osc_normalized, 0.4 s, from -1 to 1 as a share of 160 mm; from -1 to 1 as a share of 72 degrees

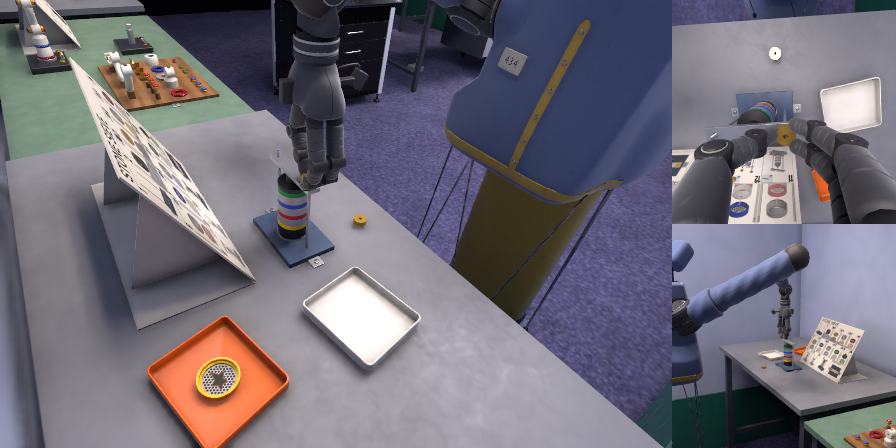R 678 -17 1001, 0 0 -100, 11 99 0, 14, tips 0 -20 176, 15 15 177, -15 18 177. Base. Camera 968 431 1347, -47 -60 -65, -82 56 8

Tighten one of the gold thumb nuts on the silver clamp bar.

[-0.003, 0.005, -0.001, -0.003, 0.004, -0.584, 1.00, 0.000, 0.000, 0.000, 0.000, 0.000, 0.000, 0.000, 0.000, 0.000, 0.000, 0.000, 0.000]
